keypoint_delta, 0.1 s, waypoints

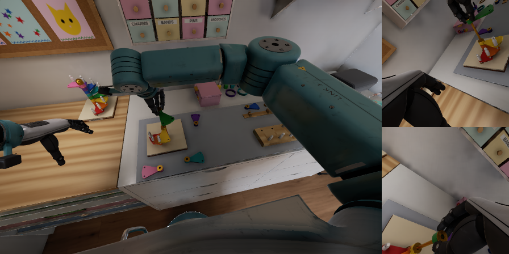R -122 340 351, 1 100 -3, 15 3 99, 16, tips 15 30 125, 23 62 125, 6 62 126. L -371 365 212, 0 100 0, -22 0 -98, 96, tips 15 12 123, 21 -106 124, 4 -106 125. Base. Head -12 52. Camera 536, 0 79 62, 100 0 0

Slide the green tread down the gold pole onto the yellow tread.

R500504500502500514498499486t501510497i500497499m500494498 L501500500 B500499500 E505497
